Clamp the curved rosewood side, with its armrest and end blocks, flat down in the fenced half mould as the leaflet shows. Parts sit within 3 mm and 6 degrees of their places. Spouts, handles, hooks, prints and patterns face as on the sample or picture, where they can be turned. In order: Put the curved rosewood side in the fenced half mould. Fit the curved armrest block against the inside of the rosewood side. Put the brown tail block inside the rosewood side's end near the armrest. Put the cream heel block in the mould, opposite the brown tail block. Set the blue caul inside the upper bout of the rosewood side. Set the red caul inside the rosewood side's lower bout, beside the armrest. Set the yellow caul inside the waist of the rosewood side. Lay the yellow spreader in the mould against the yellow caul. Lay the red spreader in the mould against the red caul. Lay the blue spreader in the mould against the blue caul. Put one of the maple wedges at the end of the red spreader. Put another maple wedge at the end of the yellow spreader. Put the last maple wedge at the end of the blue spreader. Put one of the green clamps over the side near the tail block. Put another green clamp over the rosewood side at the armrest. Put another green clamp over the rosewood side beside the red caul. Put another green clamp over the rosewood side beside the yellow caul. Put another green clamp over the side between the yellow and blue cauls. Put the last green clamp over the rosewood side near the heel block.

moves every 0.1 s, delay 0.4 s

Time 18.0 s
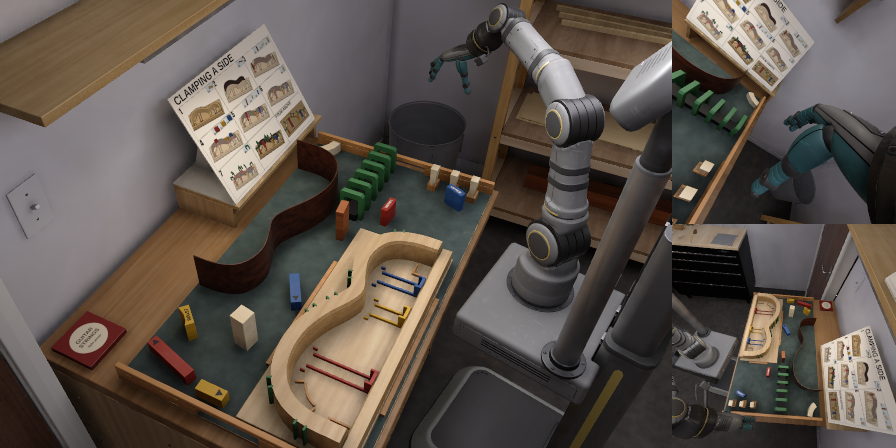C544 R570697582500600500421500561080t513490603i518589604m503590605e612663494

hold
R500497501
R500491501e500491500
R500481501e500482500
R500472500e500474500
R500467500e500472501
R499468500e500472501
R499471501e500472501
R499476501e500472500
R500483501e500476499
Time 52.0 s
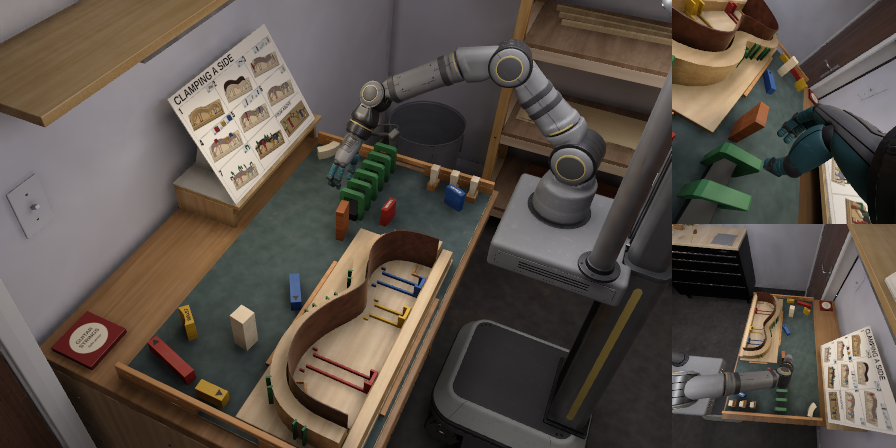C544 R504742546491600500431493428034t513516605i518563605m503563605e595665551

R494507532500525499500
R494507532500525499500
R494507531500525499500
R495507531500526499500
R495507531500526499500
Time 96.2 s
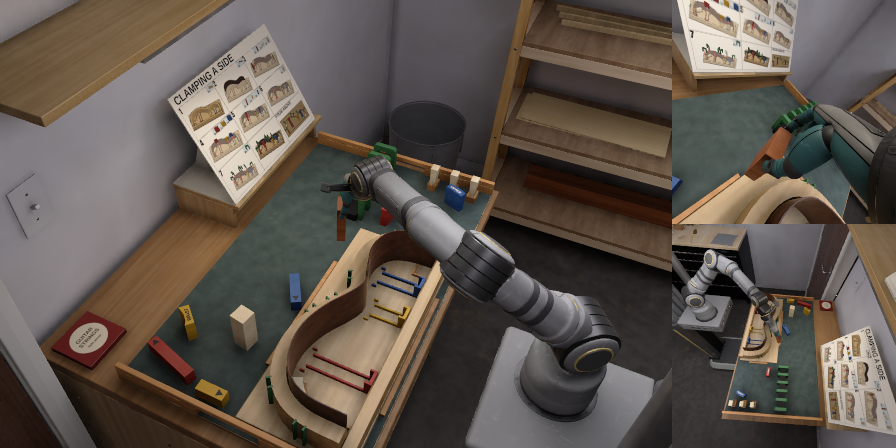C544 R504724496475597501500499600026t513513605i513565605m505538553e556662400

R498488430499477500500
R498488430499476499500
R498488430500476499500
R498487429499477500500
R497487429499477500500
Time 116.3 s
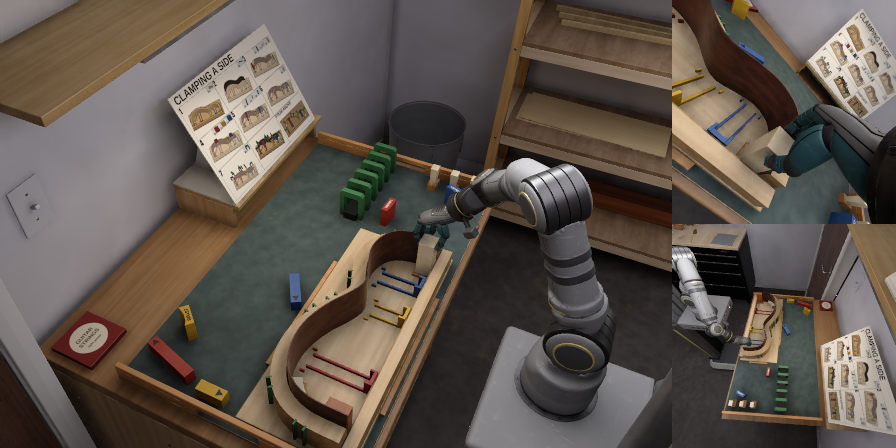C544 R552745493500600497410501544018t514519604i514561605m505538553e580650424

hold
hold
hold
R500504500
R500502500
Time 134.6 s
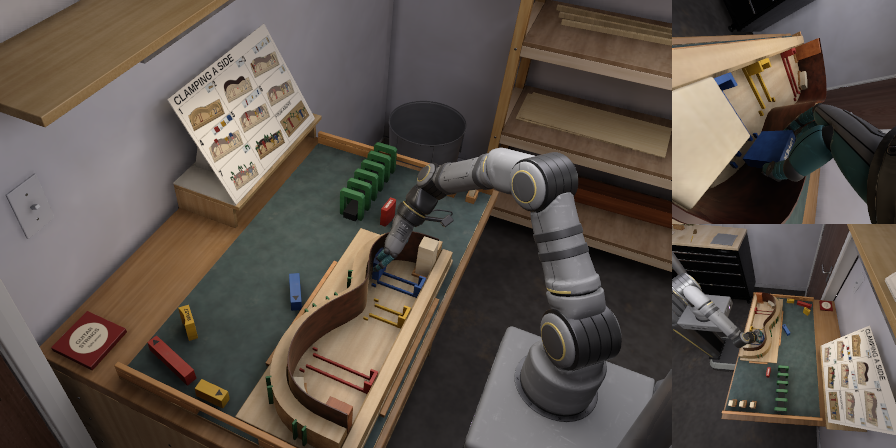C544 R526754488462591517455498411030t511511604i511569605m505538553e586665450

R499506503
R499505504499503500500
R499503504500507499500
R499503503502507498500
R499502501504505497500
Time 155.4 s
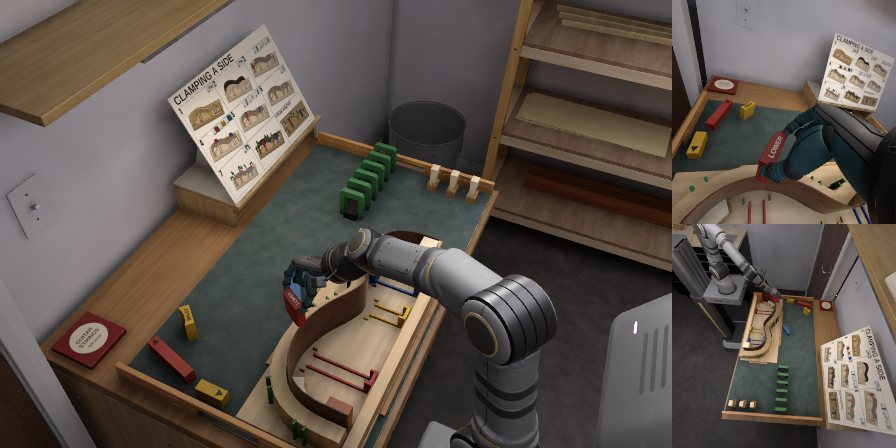C544 R481721434463591480453500588031t512508605i513566605m505538553e550645363

R504500496500524500500
R504501496500524500500
R504501496500525500500
R505501496501526500500
R506501496501526500500
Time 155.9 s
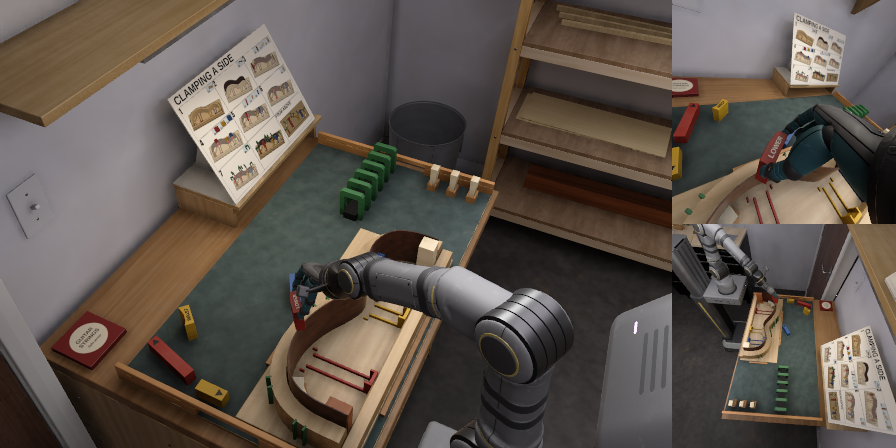C544 R482722432458591493485501599031t512508605i513566605m505538553e553644357

R506502496501525500500
R506504495500524500500
R505509495500521500500
R504516496500518501500
R503525497500513501500
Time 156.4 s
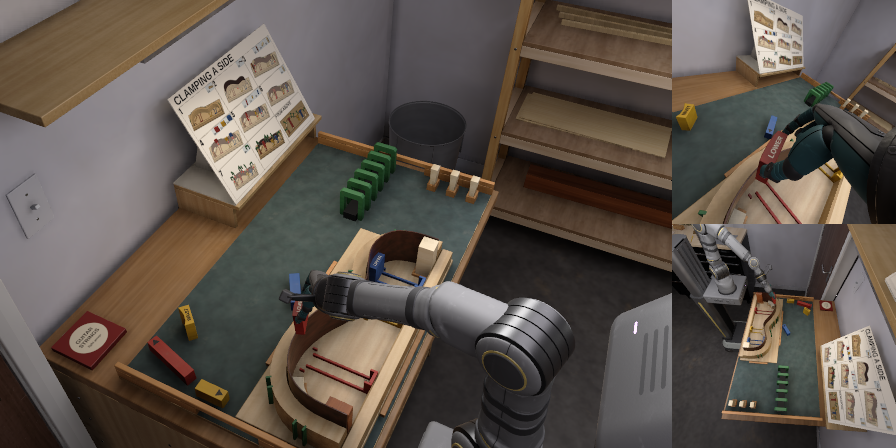C544 R485722431459591508520500598031t512508605i513566605m505538553e552644354

R502534499500508500500
R501543500
R500550500
R500549500
R500544500e485512537
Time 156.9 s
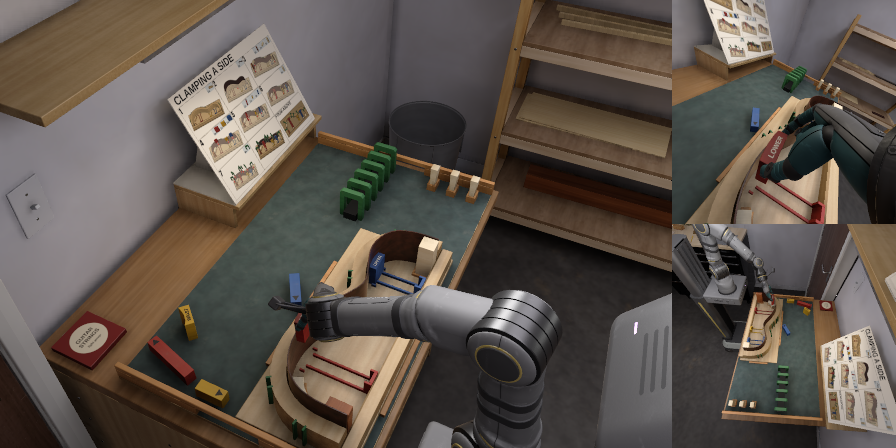C544 R486730429462591518543500590031t512508605i513566605m505538553e549645359

R500533500
R500522500
R499512500
hold
R500502501
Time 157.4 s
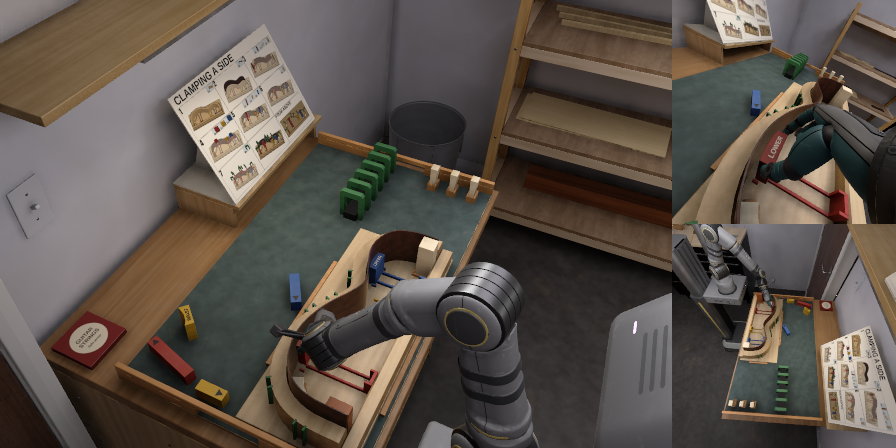C544 R487748429463591518544500590031t512508605i513566605m505538553e542649374

hold
hold
hold
hold
hold
hold
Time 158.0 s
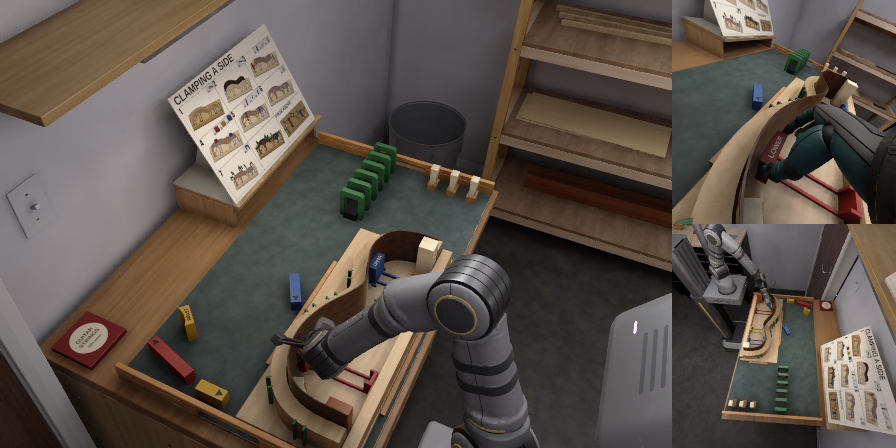C544 R487751429462591518544500590031t512508605i513566605m505538553e541650377

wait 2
R500500502501501501500
R501500504503501502500
R504509503503501500500e503508519
R505513502503501499500e520519546
R501503505504502503500e541532567
R495494507508504505500e544544572
R491492506511505505500e534554567
R491496502511504503500e517551551
R493501499508503502500e506540535
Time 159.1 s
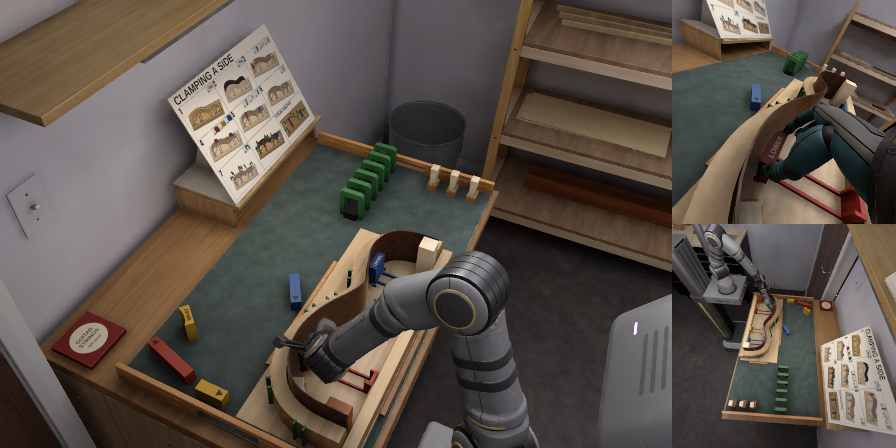C544 R488754430463590522545497589031t513508605i513566605m505538553e545654388

R496505499505502501500e500527521
R497506499502500500500e499517512
R497506498501496499500
R497503498500493499500
R498502500498493500500t505528495
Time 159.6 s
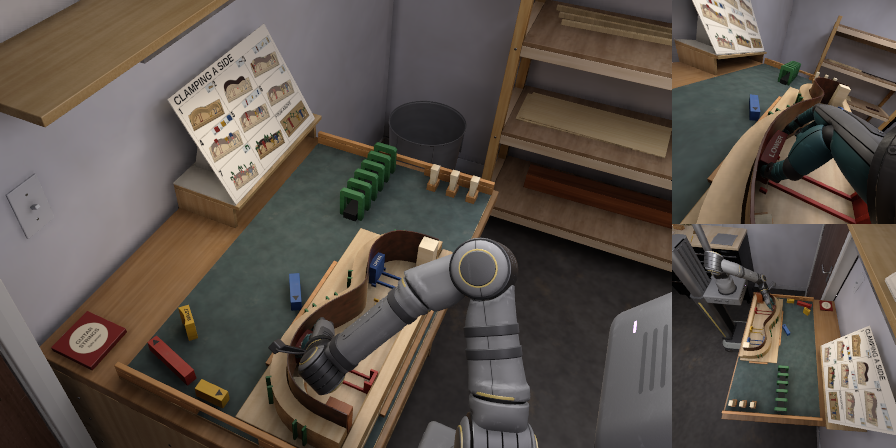C544 R485753432460585534549488586031t511508605i513566605m505538553e554672408

R499502502495495501500
R500503504492498502500
R501505505491500502500
R501506505491502501500
R500506504493502500500
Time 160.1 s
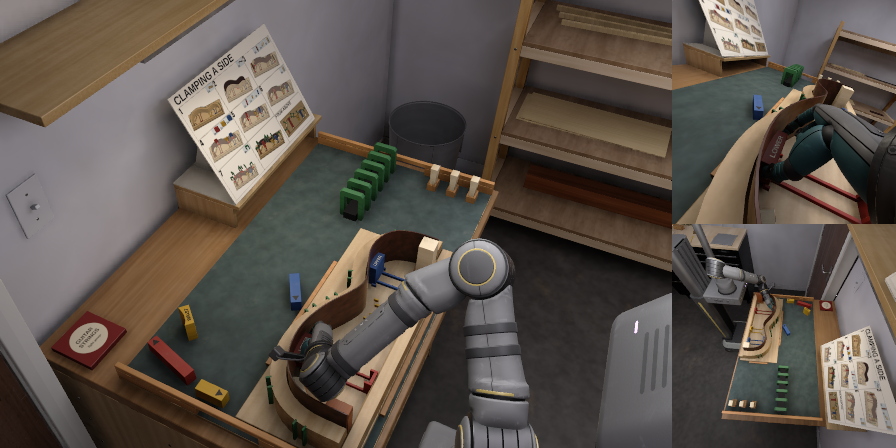C544 R485754431459585532544488589031t511508605i512566605m505538553e556673409

hold
R499502502498501500500
R499501501
hold
hold
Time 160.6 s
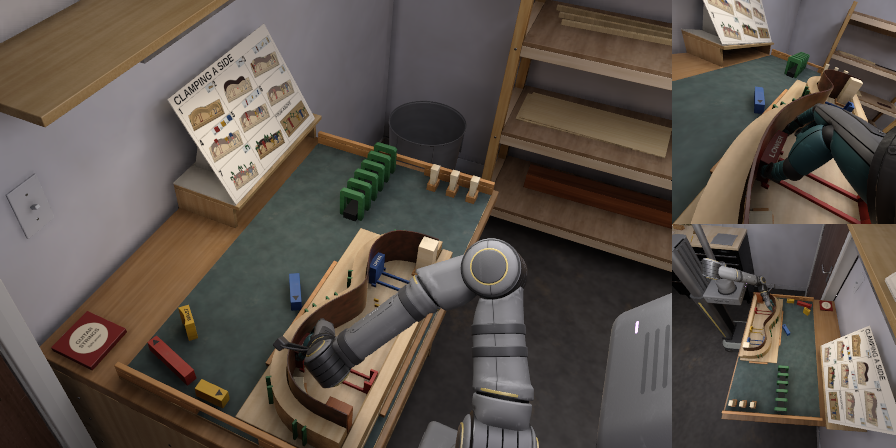C544 R485756433458587524545498589031t512508605i512566605m505538553e560674409

R500500500t503520497i502481496
R501500500500500500500t501506500i501494500
Rt500499500i500501500
Rt500499500i500501500
Rt500499500i500502500
R500500500t500498500i500502500
Rt500495500i500508500m500499502
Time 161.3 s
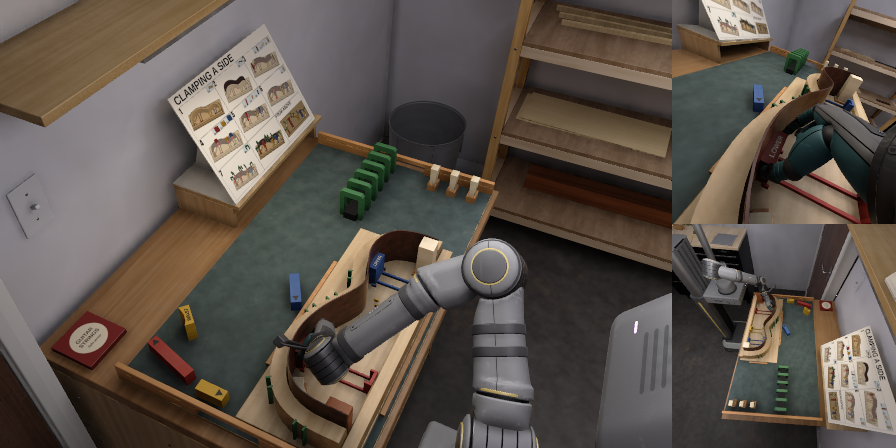C544 R486756433457587524546499589033t512506605i512567606m505538553e560674409

Rm500500505
Rt500498500m500500505
R500499500t501501500m500500505
R501498499m500500505
R502496499m500499504
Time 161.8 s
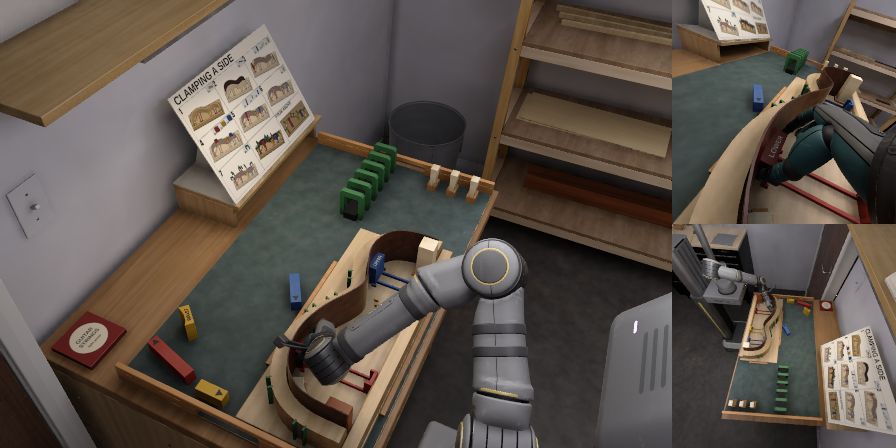C544 R486756433458587523546499589041t512501605i512574606m505537555e560674409

R502497499t500501500
hold
R500499500m500500501
hold
hold
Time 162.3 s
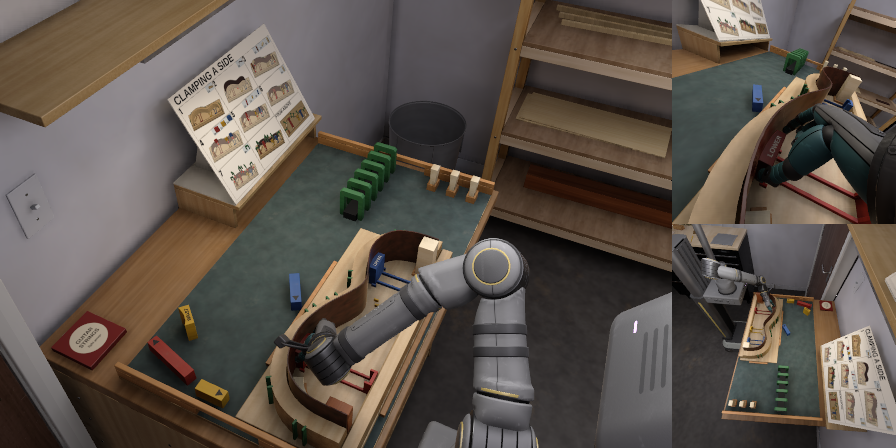C544 R486755432458587523546499589041t513502605i512576606m505536562e561673408

Re498496497
Re491485490
R500500500e484475482
Re480470476
Re480472475
Re485480480
hold
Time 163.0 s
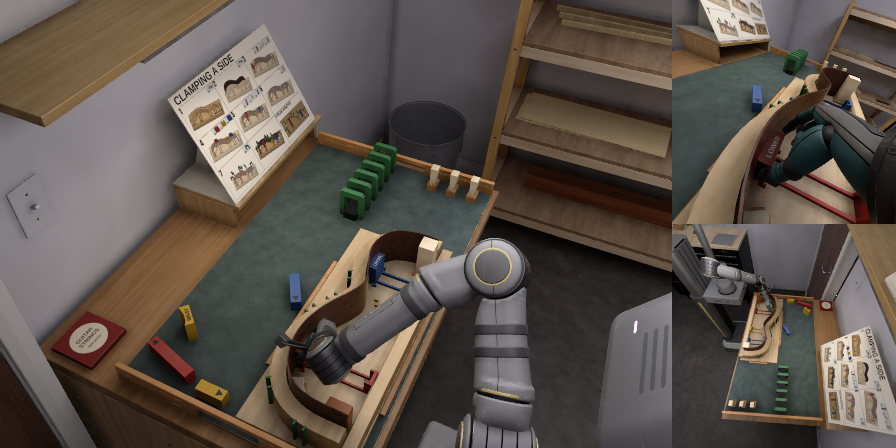C544 R486755432457587523546499589041t513503605i512576606m505536562e558669406

hold
hold
hold
R500496500
R500491500
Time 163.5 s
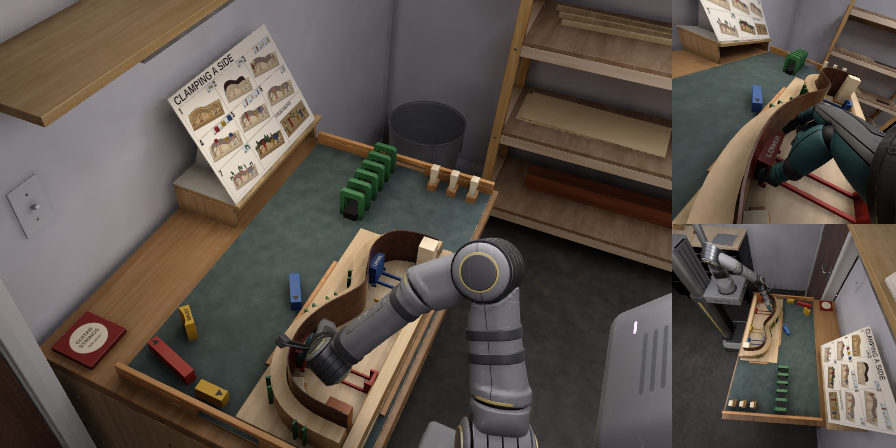C544 R486755432457587524546499589041t513503605i512576606m505536562e553662399

R500482500
R500474501t500497500i501503500
R499465501
R499461501t500498500i500502500
R494463502500498500500e510484476
R488470504500496500500
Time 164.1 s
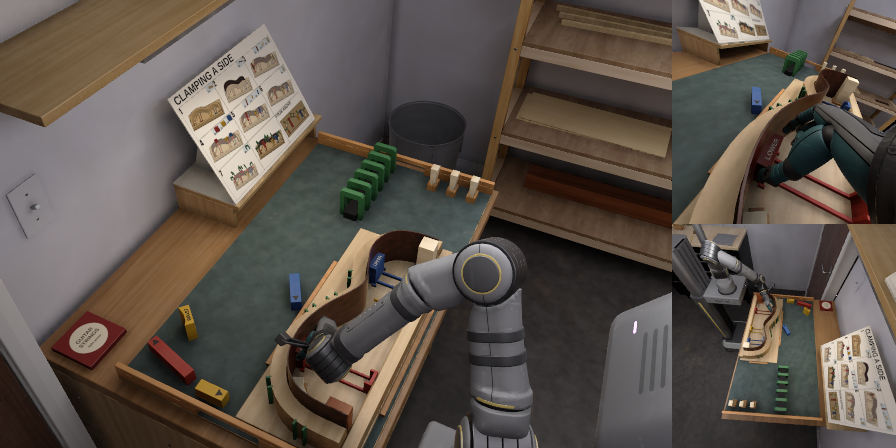C544 R486752432457587523546499589041t513503605i512576606m505536562e554659395

R478481508500491499500
R468490512499487499500
R456500516499483499500
R448507520499480499500e483527535
R442513521499478499500e478533539
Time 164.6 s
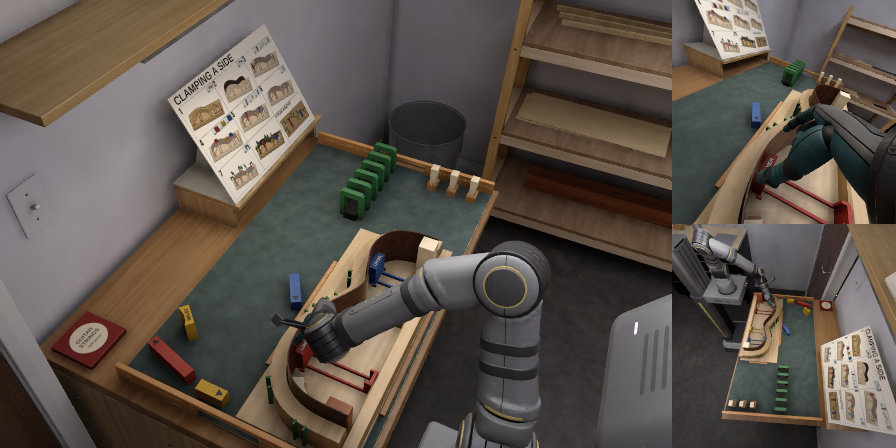C544 R484738433457587522544499590044t513500605i513579606m505536562e558653387

R440516522500477498500e475537537
R438517522500476498500e472538533
R438517522500476499500e469540528
R438517522500476499500e467542523
R439517522500476499500e465545519
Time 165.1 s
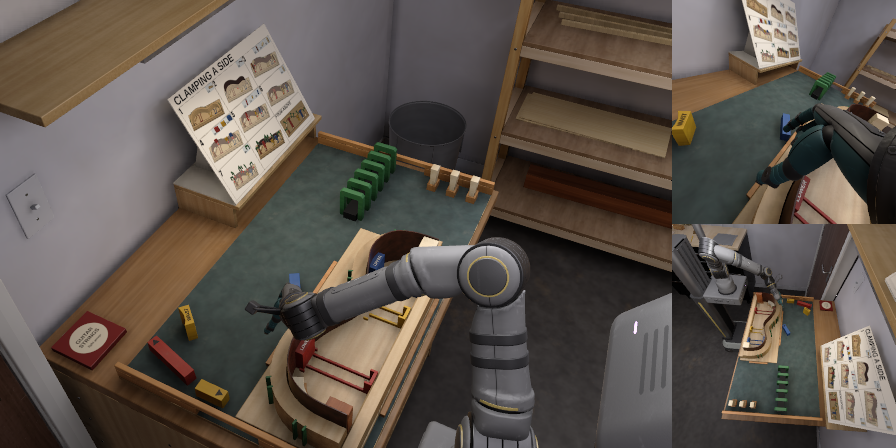C544 R465738439455589509520500598044t513500605i512579606m505536562e551663400

R441516521501477499500e463546514
R446515520501479499500e463546509
R454513517501482499500e466543504
R463510513500486500500e471537500
R473507509500490500500e476529498
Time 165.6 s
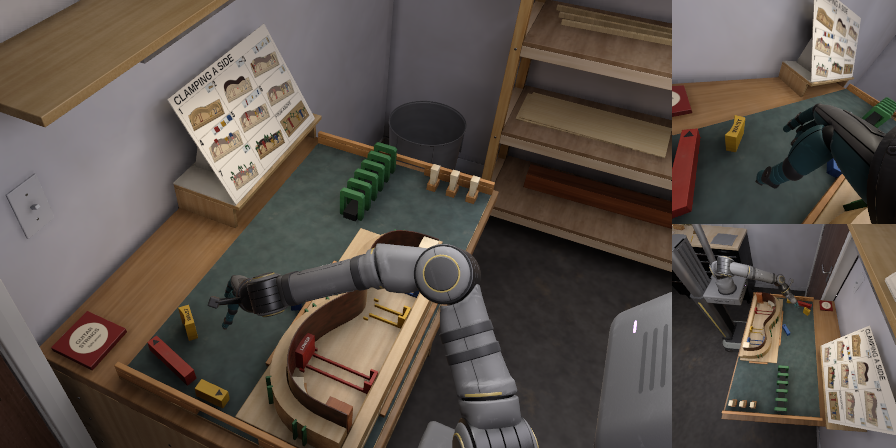C544 R440745448457590494486500599044t513500605i512579606m505536562e537681409

R483505506500494500500
R491503503
R496501502501498500500
hold
hold
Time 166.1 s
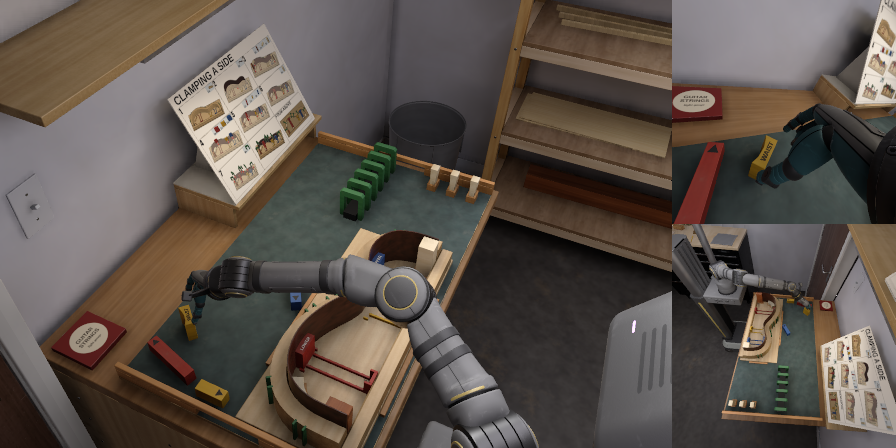C544 R423750453461591484465501593044t513500605i512579606m505536562e525695410

hold
hold
hold
R500502500t500501500i500499500
R500506500t500504500i500496500m500500499
R501512499t500501500i500499500m499500500
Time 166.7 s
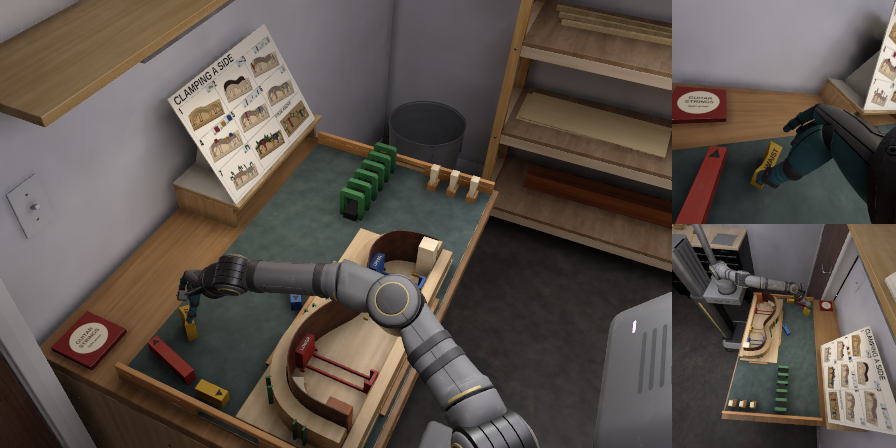C544 R422750454461591484462500593044t513500605i512579606m505536562e524696410

R501518499t500502500i500499500m499500500
R501521499500499501500t500506500i500494500m500500499
R501522500t500501500i500499500m501500500
R500518500t500506500i500495500m501500499
R500513500t500498500i500502500m500500501
Ri500502500
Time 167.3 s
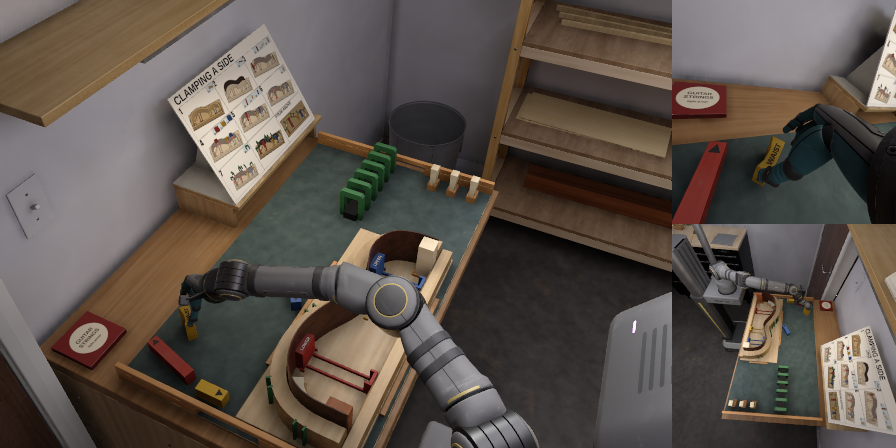C544 R422756454461591484462500593039t513504605i513575606m505536562e524698410

R500503500
hold
hold
Rt500502500i500499500
Rt500504500i500497500
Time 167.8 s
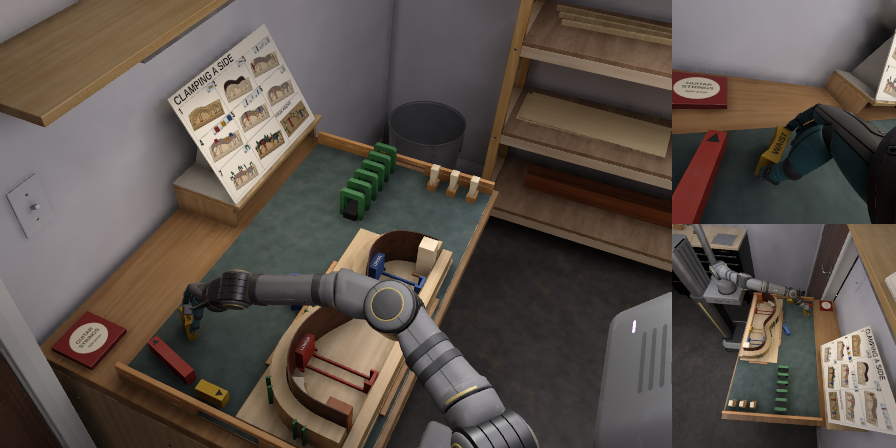C544 R422761454460590484461500592039t513504605i512575606m505536563e524700410

hold
Rt500503500i500497500
Rt500503500i500497500
Rt500503500i500497500
Rt500503500i500496500
Rt500500499i500499500
Rt500505500i500495500m500500499
Rt501510499i501490499m500500497
Rt501512499i501489499
Rt501513499i501487499m500500497
Rt501514499m500500497
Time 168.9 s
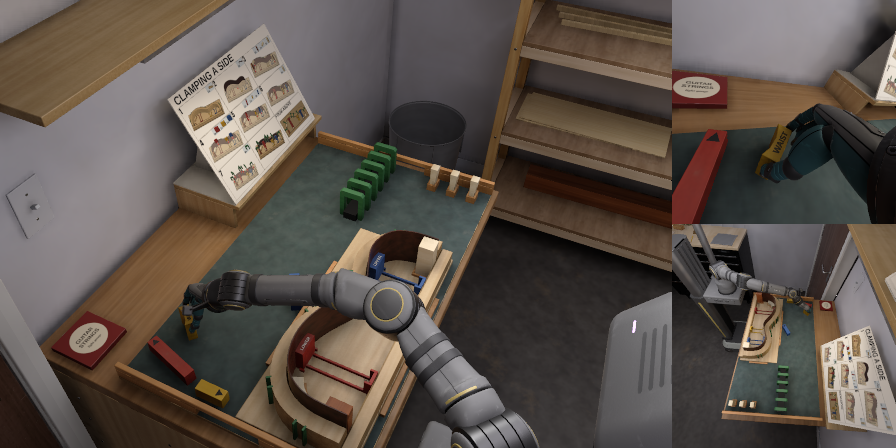C544 R422761453461590484461500592032t513508604i512570606m505537562e524700410

hold
Rm500500497
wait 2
R501496500t501520497i502479497m500500498
R501491500t502526494i503473494m500500498
R502481500500501500500t502527494
R505473501i503473494m500501498
R515464502500504500500e517478504
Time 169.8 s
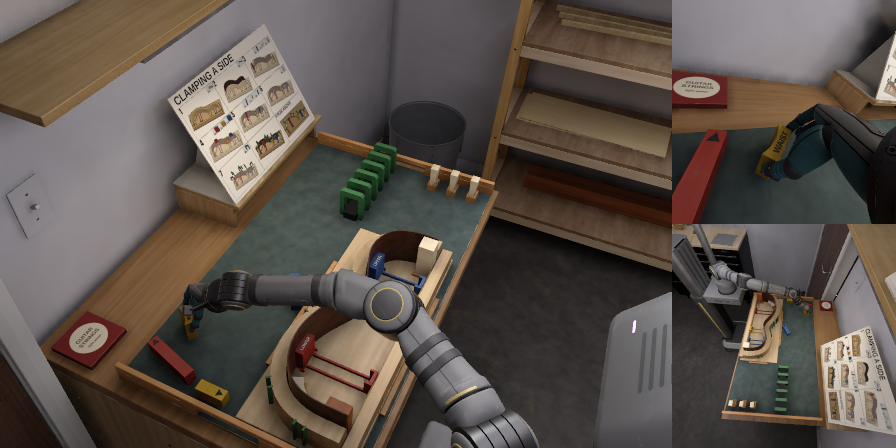C544 R422761453461590484461500592030t513510605i512570606m505537556e524700410

R527460503499507500500
R542461504500510500500
R553465505500513500500
R561472506500515499500
R565477506499516499500e548459491
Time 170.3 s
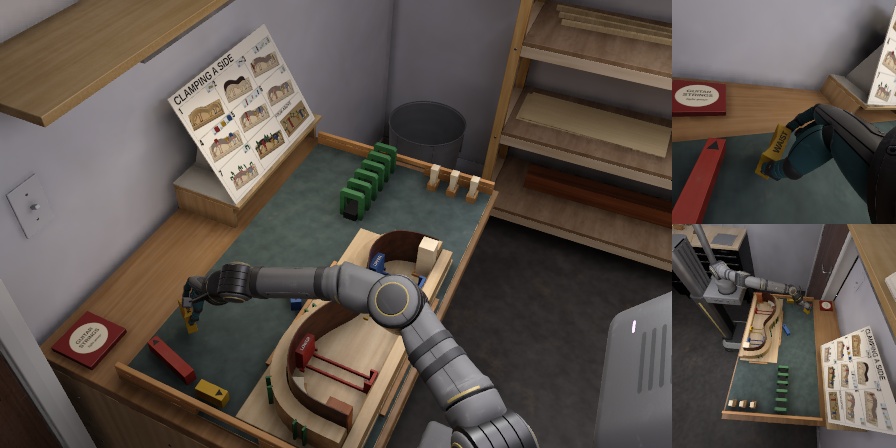C544 R424752454460590485464500593030t513511605i513569606m505538553e528693411

R568481506499517499500e547463488
R569484506499517500500
R569485506500517500500
R568486506500517500500
R568486507500517499500e536471472
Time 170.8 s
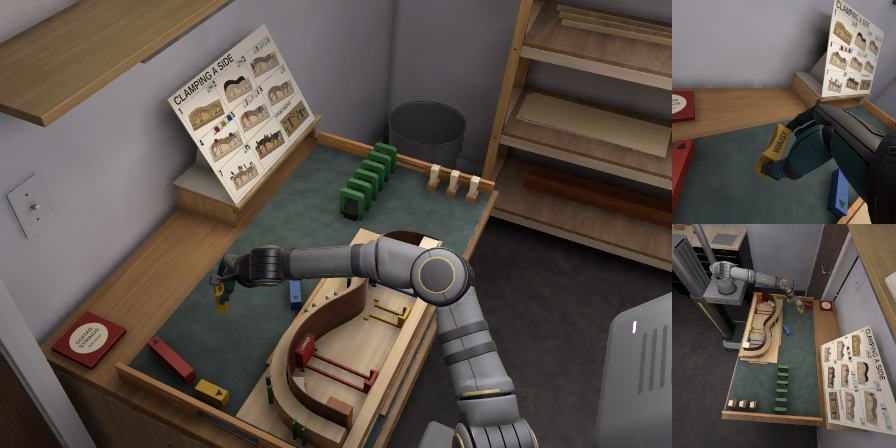C544 R447739456458590493482500598030t513511605i513569606m505538553e547675409

R568486507499517499500
R569486507499517499500
R568486507499517500500
R568486506500517500500e523478462
R567487507500517500500e520482463
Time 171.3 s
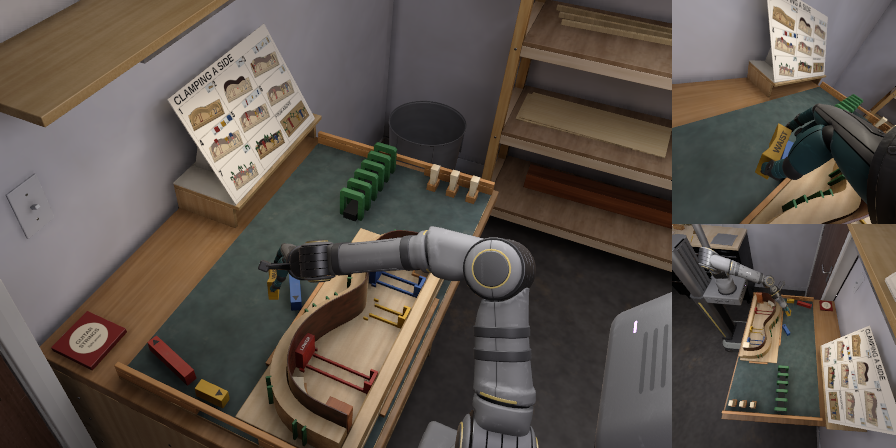C544 R475733459457590503506499600030t513511605i513569606m505538553e563662399

R565489507500517499500e516485466
R560493506499515499500e512488470
R550500505499513499500e508492478
R539509504500510500500e504496487
R525522503500507500500e501500500
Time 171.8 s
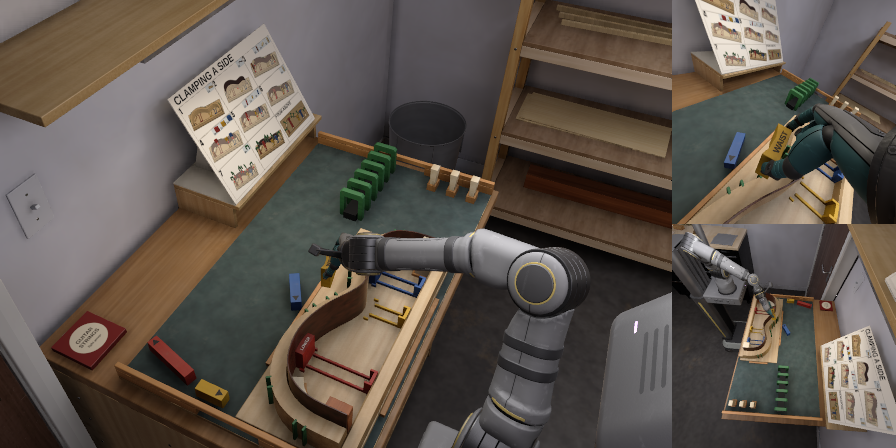C544 R503727462459590513530500595030t513511605i513569606m505538553e572653383

R514532502e500505511
R505543501e501511523
R501548501e504518530
R500547500e506521532
R499541500
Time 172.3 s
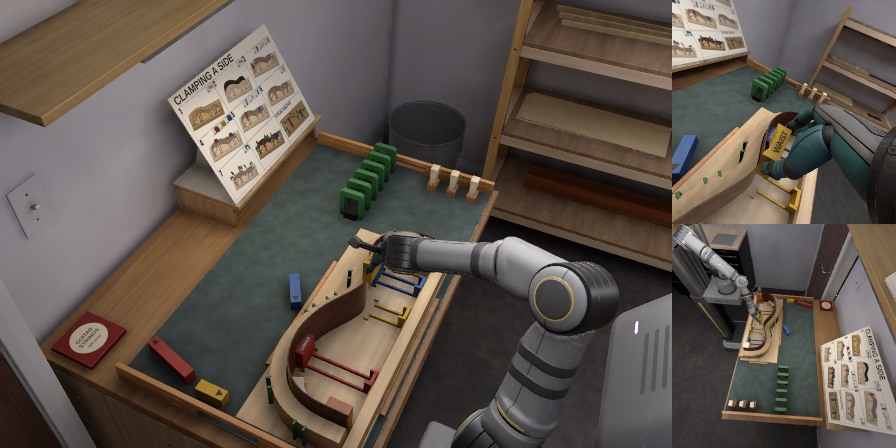C544 R521730464462590519545500589030t513511605i513569606m505538553e574652379

R499530500
R499520500
R499510500
R499505500
hold
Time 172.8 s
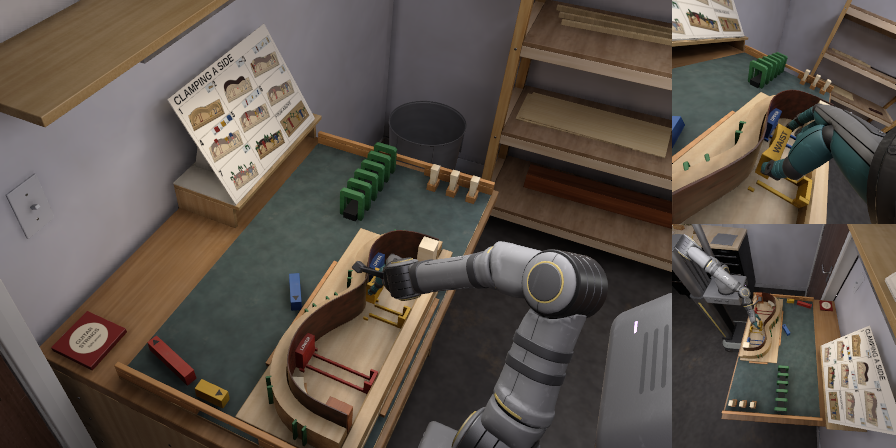C544 R522748464462590519545500589030t513511605i513569606m505538553e577659390

R500501500
hold
hold
hold
hold
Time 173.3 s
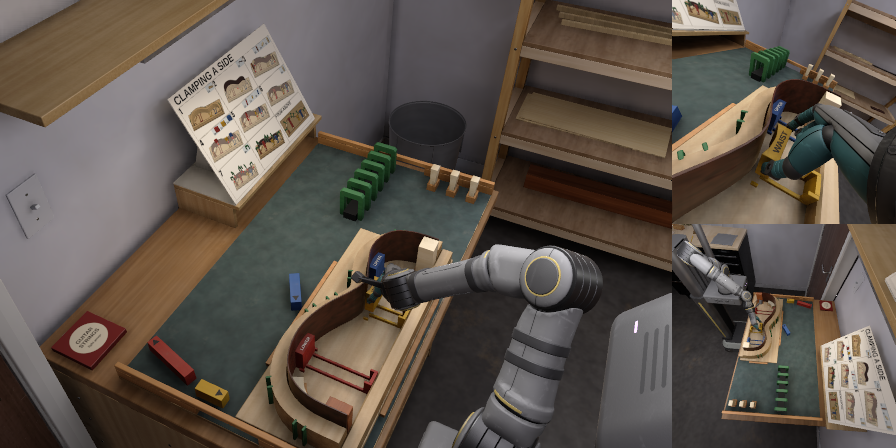C544 R522752464462590519545500589030t513511605i513569606m505538553e577661393

hold
R496502500502501499500
R493505499504502499500
R490507498508502500500
R490506497512500501500
R491505497513499501500
R493504497512498501500e508516512
R495504498e510516511
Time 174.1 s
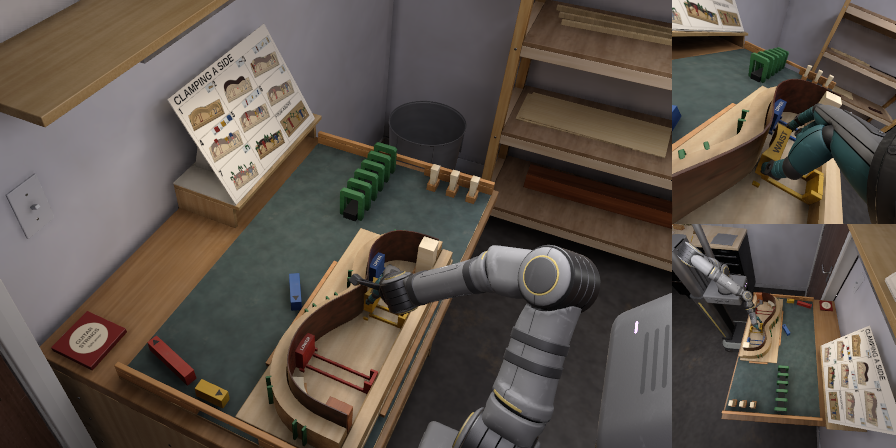C544 R520753464463590523547496588030t513511605i513569606m505538553e577663395

R497504499e511515508
R497503499501499500500e509512506
R496503498e508510505
R497503498500500500500e508510505
R497503499499500501500e507510504
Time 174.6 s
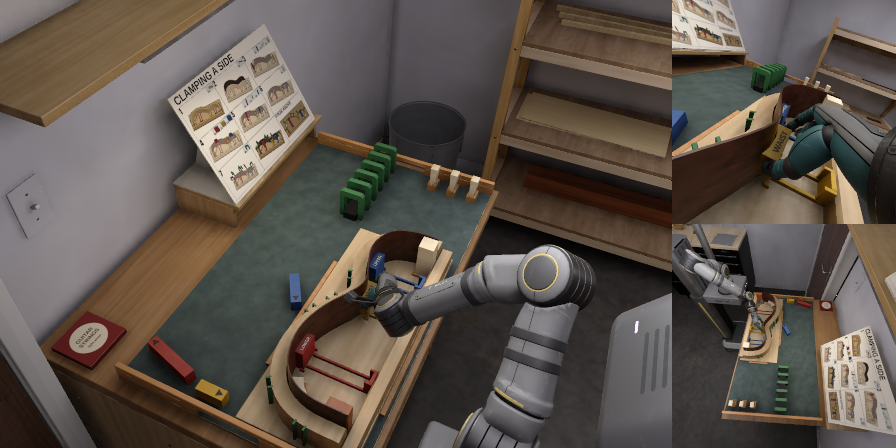C544 R518755463462585535546485588030t513511605i513569606m505538553e579668399

R498504502496500501500e506507502
R499504504492499501500
R499504505490499501500
R499504506489499500500
R499504505490500499500
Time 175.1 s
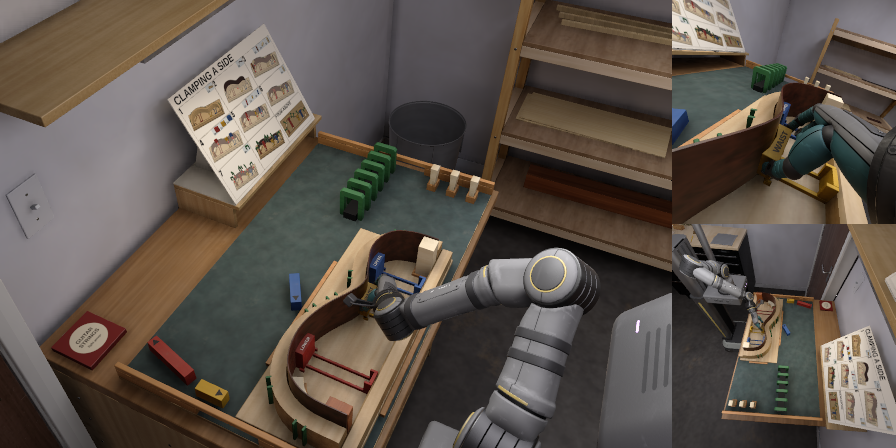C544 R518756463461585535546485588029t513511605i513569605m505538553e583672400

R500504504491501499500
R500503503494501499500
hold
hold
Rt503527494
